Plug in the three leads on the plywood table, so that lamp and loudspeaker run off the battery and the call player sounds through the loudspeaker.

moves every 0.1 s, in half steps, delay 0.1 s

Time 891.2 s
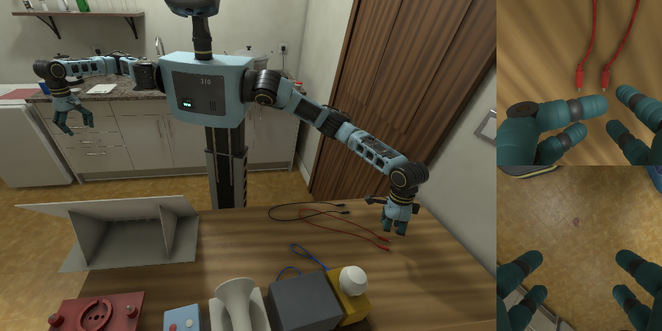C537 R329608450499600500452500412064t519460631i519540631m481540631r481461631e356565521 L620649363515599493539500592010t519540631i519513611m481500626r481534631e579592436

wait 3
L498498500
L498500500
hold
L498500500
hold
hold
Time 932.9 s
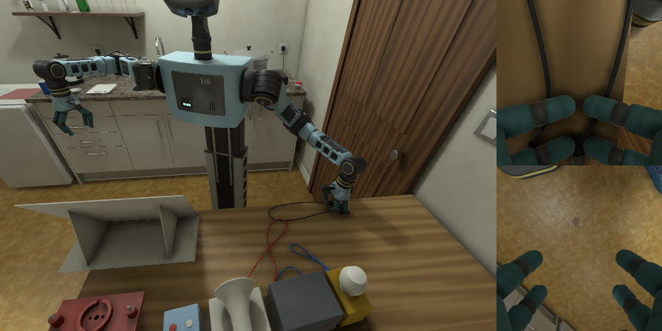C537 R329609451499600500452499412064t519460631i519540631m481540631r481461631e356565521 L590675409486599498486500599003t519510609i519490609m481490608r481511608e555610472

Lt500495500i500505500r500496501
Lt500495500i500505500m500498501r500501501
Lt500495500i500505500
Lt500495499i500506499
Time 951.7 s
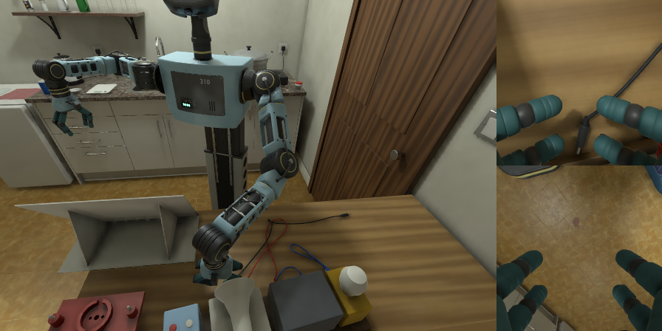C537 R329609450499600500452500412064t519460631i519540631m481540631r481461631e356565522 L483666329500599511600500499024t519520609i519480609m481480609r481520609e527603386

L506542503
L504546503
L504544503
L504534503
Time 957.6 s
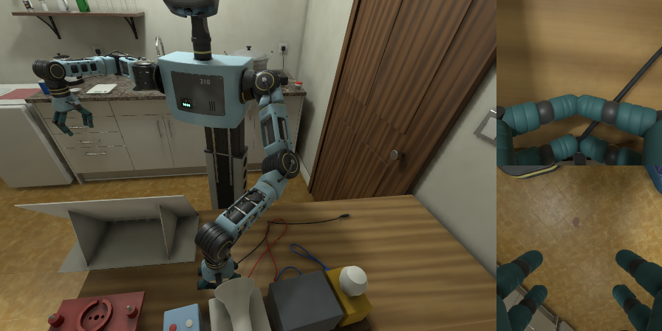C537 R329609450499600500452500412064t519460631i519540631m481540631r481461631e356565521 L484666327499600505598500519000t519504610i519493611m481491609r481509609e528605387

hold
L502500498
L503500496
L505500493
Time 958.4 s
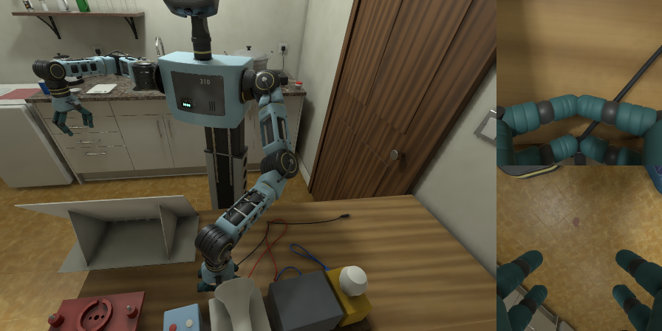C537 R329609450499600500452500412064t519460631i519540631m481540631r481461631e356565521 L484666326499600506598500519000t519504610i519493611m481492609r481509609e527604386

L506496487
hold
hold
L505498495
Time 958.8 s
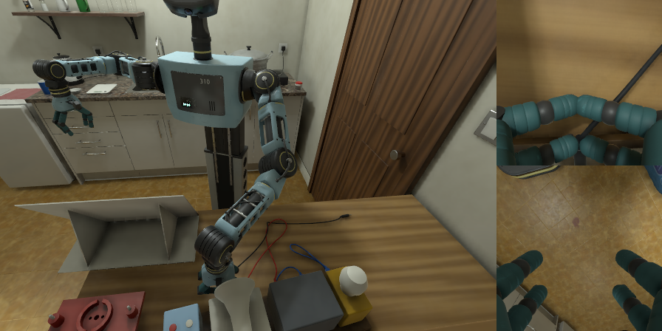C537 R329609451499600500452500412064t519460631i519540631m481540631r481461631e356565521 L484665324499600506598500519000t519504610i519493611m481492609r481508609e526603385

hold
hold
hold
L503498492
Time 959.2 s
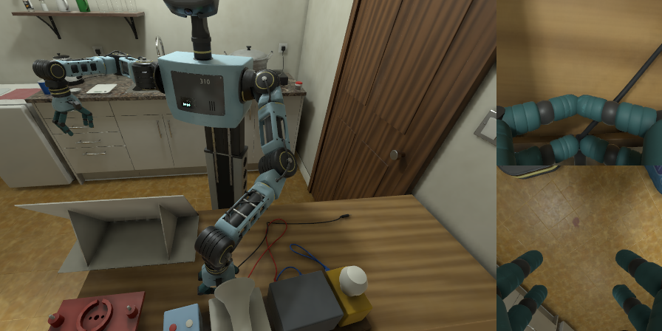C537 R329609451499600500452500412064t519460631i519540631m481540631r481461631e356565521 L485665324499600505598500519000t519504610i519493611m481492609r481508609e526603385

L506498489
L506498485
L509498481r500496497
Lt500495496i500508494m500505496r500495496
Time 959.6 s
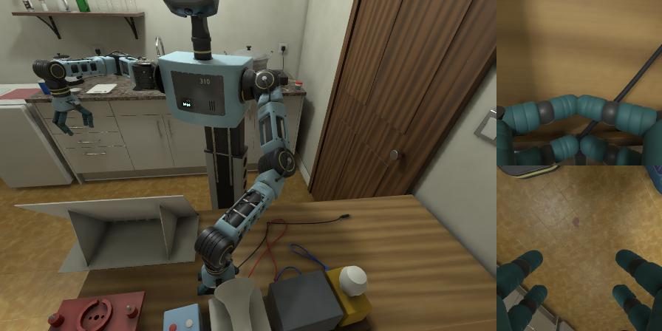C537 R329609451499600500452499412064t519460631i519540631m481540631r481461631e356565521 L485665323499600506598500519000t519504610i519493611m481492609r481509609e525602385

Lr500494496
Lt500494495i500509493m500506495r500494495
Lt500494496m500506496
hold
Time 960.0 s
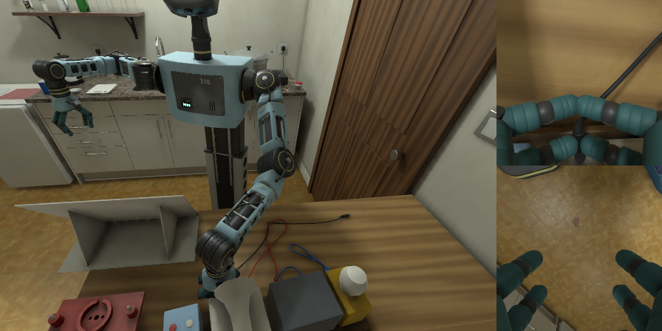C537 R329609450499600500452500412064t519460631i519540631m481540631r481461631e356565521 L485665321499600505598500519000t519504610i519493611m481492609r481509609e524601384

hold
Lt500495496
Lt500500498i500504496m500502498r500498497
Lt500509499i500494498m500494500r500505499
Lt500513499i500487499m500489501r500510500
Lt500514500m500488501r500511501
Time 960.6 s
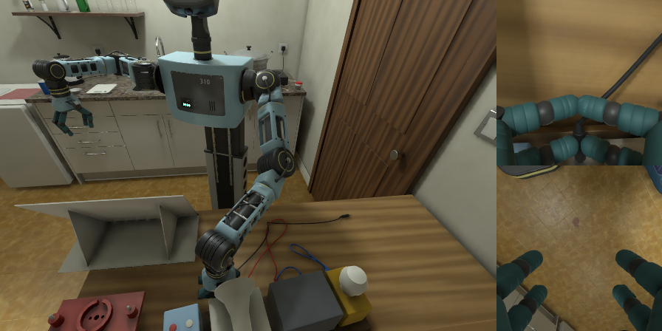C537 R329609450499600500452500412064t519460631i519540631m481540631r481461631e356565521 L485665321499600505598500519000t519506609i519493610m481492608r481509608e524601384

Lt500510500r500508501
Lt500507500m500496500
Lt500505500
hold
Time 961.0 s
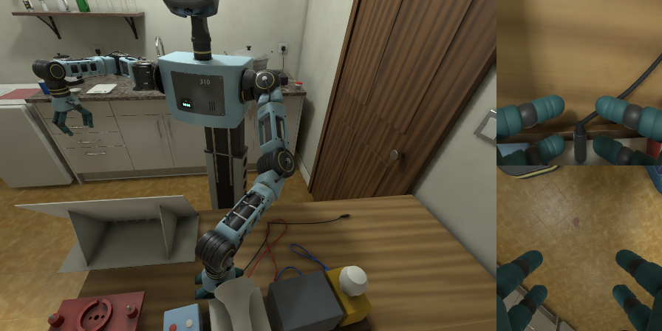C537 R329609450499600500452500412064t519460631i519540631m481540631r481461631e356565522 L485665321499600505598500519023t519520609i519481609m481480609r481520609e524601384

hold
Lt500500501
hold
Lt500498501
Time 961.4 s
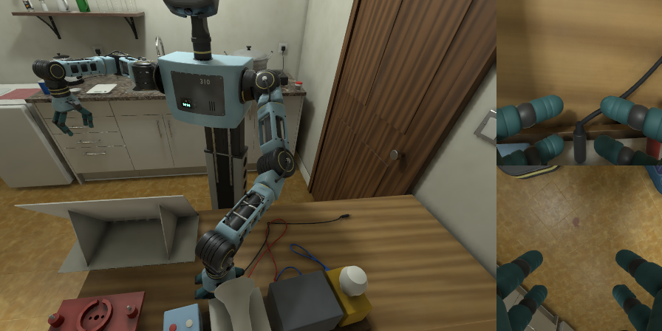C537 R329609450499600500452500412064t519460631i519540631m481540631r481461631e356565522 L485665321499600505598500519026t519523609i519481609m481480609r481520609e524601384

Lt500498500
hold
Lt500498499
hold
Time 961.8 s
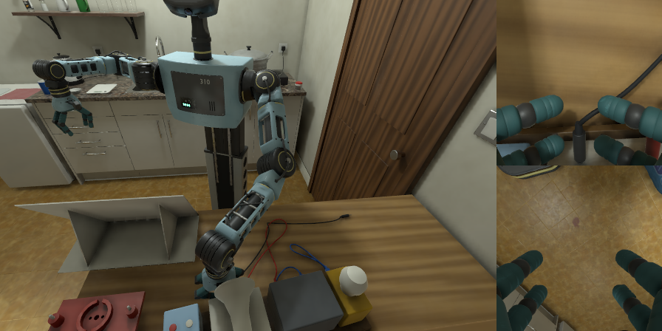C537 R329609450499600500452500412064t519460631i519540631m481540631r481461631e356565522 L485665321499600505598500519024t519521610i519481609m481480609r481520609e524601384

L499500504496498499500
L499502506492496499500
L499508510486494498500
L498512516482492496500
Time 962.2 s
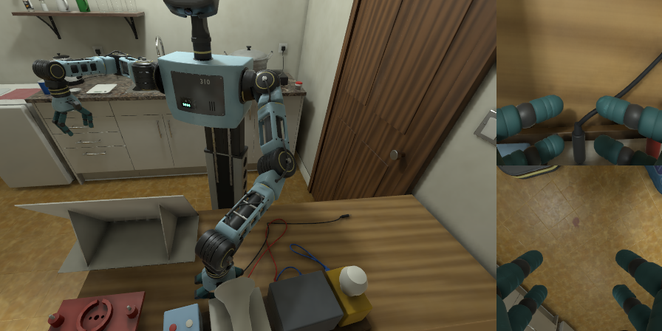C537 R329609450499600500452500412064t519460631i519540631m481540631r481461631e356565521 L485665321499600504598500520023t519520609i519481609m481480609r481520609e525602385

L498514518480492495500
L496512516482492498500
L496506512488494498500
L499504508
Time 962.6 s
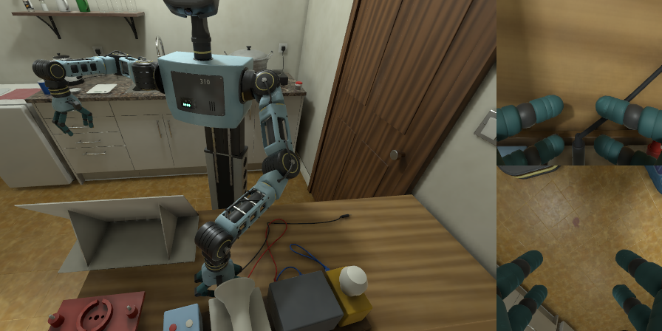C537 R329609450499600500452500412064t519460631i519540631m481540631r481461631e356565521 L485667323501600494597500524023t519519609i519480609m481480609r481520609e529605388

hold
hold
hold
Lt500498500i500503500m500502500r500497500
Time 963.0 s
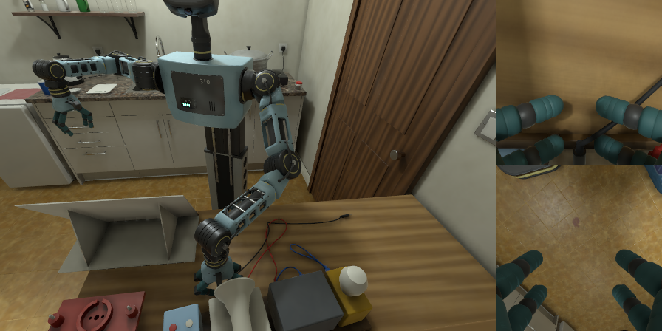C537 R329609450499600500452500412064t519460631i519540631m481540631r481461631e356565521 L484668324502600492597500525023t519519609i519480609m481480609r481520609e530606389

Lt500495500i500505500m500505500r500495500
Li500505500r500495500
Lt500495500i500505500m500505500r500495500
Lt500495500i500505500m500505500r500495500
Lt500495500i500505500m500505500r500495500
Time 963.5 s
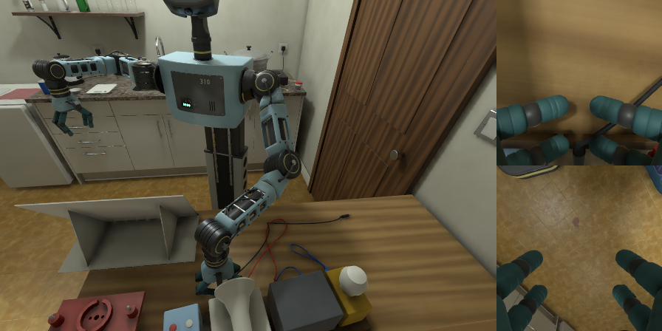C537 R329609450499600500452500412064t519460631i519540631m481540631r481461631e356565521 L484668324502600492597500525013t519515609i519485609m481485609r481515609e530606389

Lt500495500i500505500m500505500r500495500
Lt500495500i500505500m500505500r500495500
Lt500495500i500505500m500505500r500495500
Lt500495501i500505500m500499500r500495500
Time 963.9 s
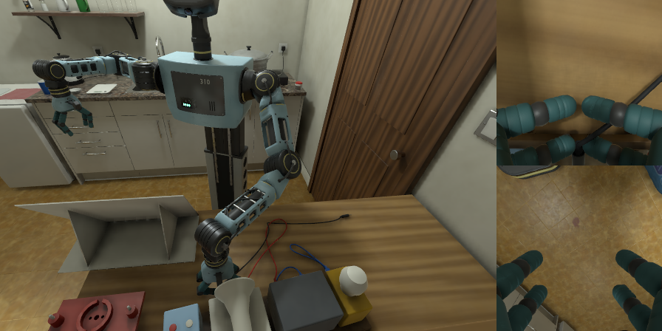C537 R329609450499600500452500412064t519460631i519540631m481540631r481461631e356565521 L484668324502600492597500525002t519509609i519491609m481490609r481510609e530606389

Lt500495500i500505499m500499499r500499499
L504500497t500495500i500506499
L505500493t500495499i500507499
L506498489t500497499i500505498r500499499
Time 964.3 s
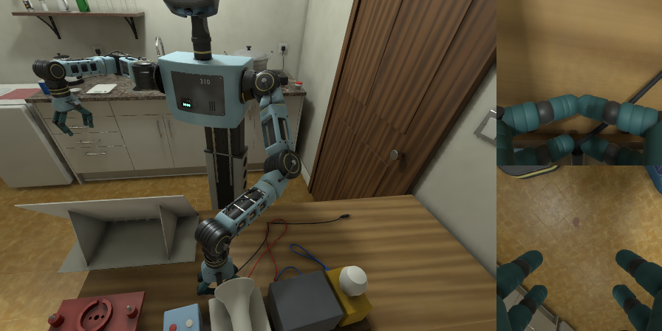C537 R329609450499600500452500412064t519460631i519540631m481540631r481461631e356565521 L484668324502600492597500525000t519505610i519493611m481488610r481509610e530606389

L506498489t500496496i500507494m500505497r500494497
L506498487t500492493i500512489m500510494r500489493
L506498485t500489489i500516484m500515489r500485488
hold
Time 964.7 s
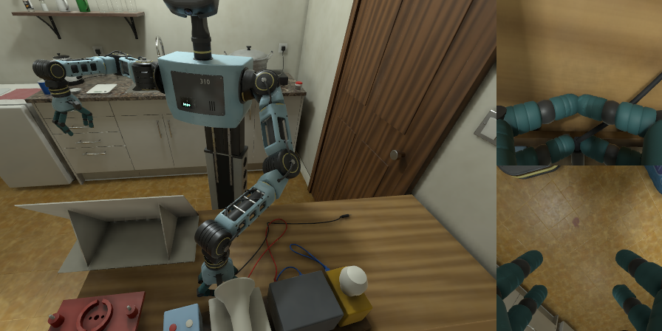C537 R329609451499600500452499412064t519460631i519540631m481540631r481461631e356565521 L485668323502600492597500525000t519504610i519494611m481489609r481508609e529606388

Lt500490491
hold
L506502489i500515486
hold
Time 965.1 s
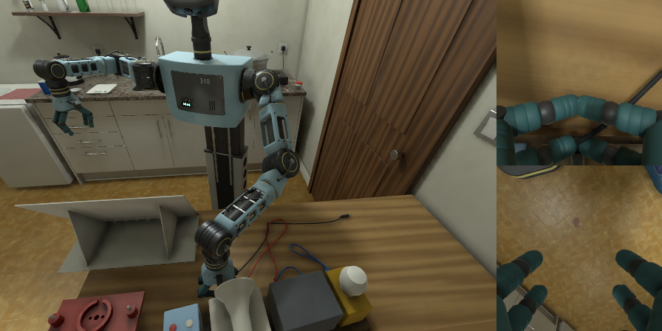C537 R329609451499600500452499412064t519460631i519540631m481540631r481461631e356565521 L485668322502600491597500525000t519504609i519494611m481490609r481507609e529605388

hold
L503500496
L502500500
L501500504
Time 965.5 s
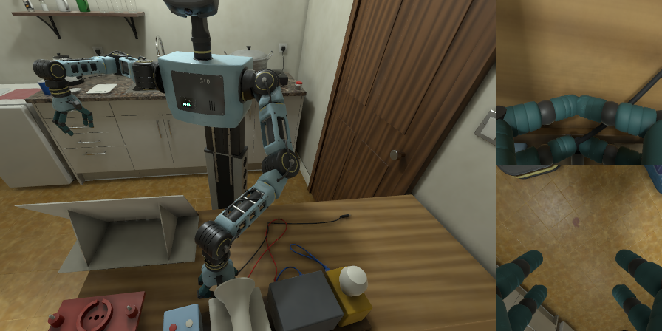C537 R329609451499600500452499412064t519460631i519540631m481540631r481461631e356565521 L485668322502600491597500525000t519504609i519494611m481490608r481507609e529605388

L501500508
L501500508500500500500
hold
hold
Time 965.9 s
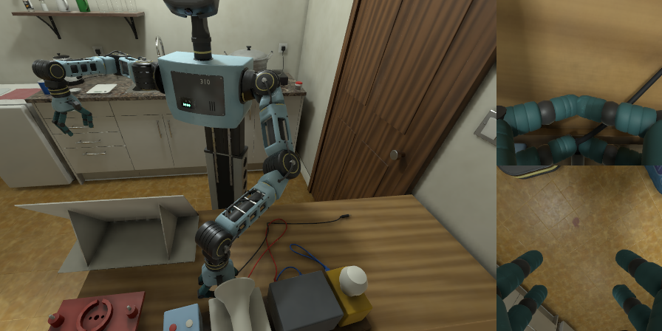C537 R329609450499600500452500412064t519460631i519540631m481540631r481461631e356565521 L485668322502600491597500525000t519504609i519494611m481491608r481507609e529606388

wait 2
Lt500493493i500513488m500511491r500489491
Lt500502497i500503494m500503496r500498496
Lt500512500i500491498m500493500r500509500
Lt500514500i500486499m500490500r500512500
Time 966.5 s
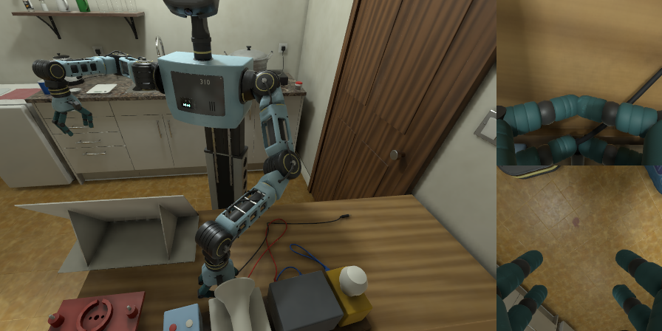C537 R329609450499600500452500412064t519460631i519540631m481540631r481461631e356565522 L485668322502600491597500525000t519505609i519494610m481490608r481507609e530606388

Lt500513501m500489501r500513501
L502498502m500493501r500508501
hold
Lr500501500
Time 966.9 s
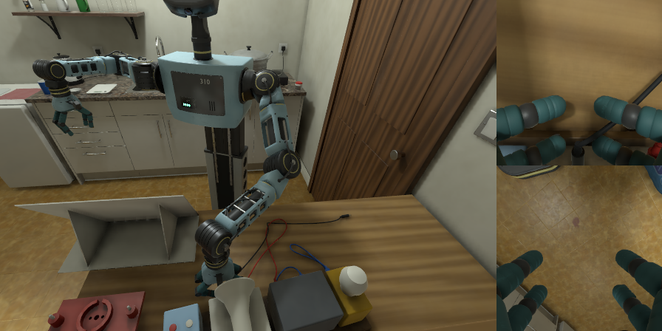C537 R329609451499600500452500412064t519460631i519540631m481540631r481461631e356565522 L485668323502600491597500525021t519519609i519482609m481480609r481520609e530606388

hold
Lr500499500
L502496502
L501490504
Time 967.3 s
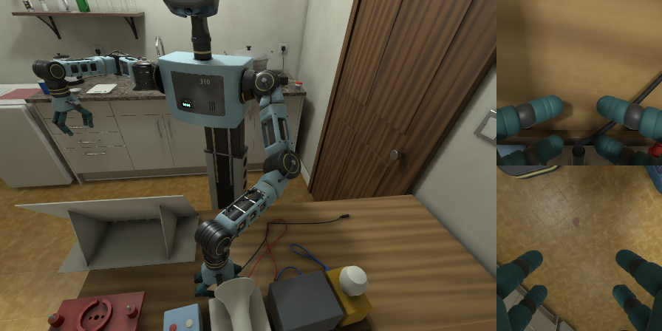C537 R329609450499600500452500412064t519460631i519540631m481540631r481461631e356565522 L485668323502600491597500525024t519520609i519480609m481480609r481520609e530606388

L507478509500498500500
L514468516500494500500e528494502
L531456526500488500500
L549448541500480500500
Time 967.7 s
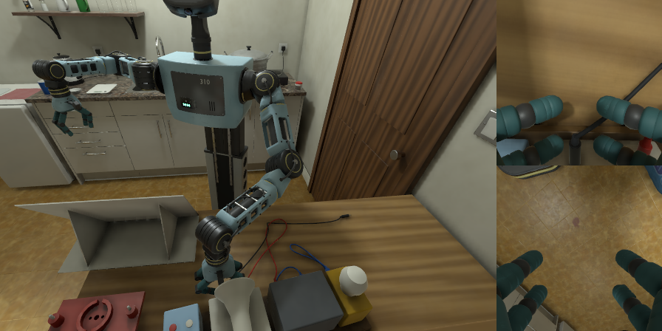C537 R329609450499600500452500412064t519460631i519540631m481540631r481461631e356565521 L485664324502600491596500527024t519520609i519480609m481480609r481520609e531606389

L572444552498470500500
L591442562498462500500
L606446570498456500500
L615450574500454498500
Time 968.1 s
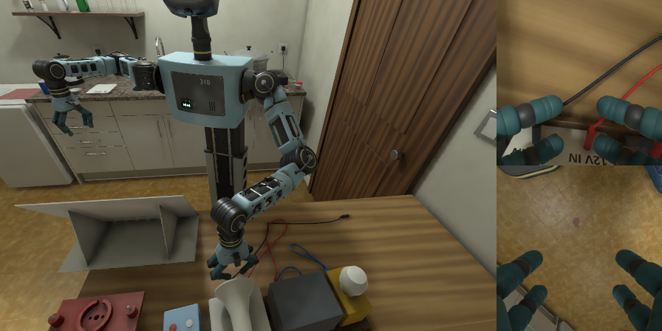C537 R329609450499600500452500412064t519460631i519540631m481540631r481461631e356565521 L496656332504599490591501542024t519520609i519480609m481480609r481520609e543605393

L619458576500452498500
L621466576500452498500
L625476579500450498500
L627484579500450498500
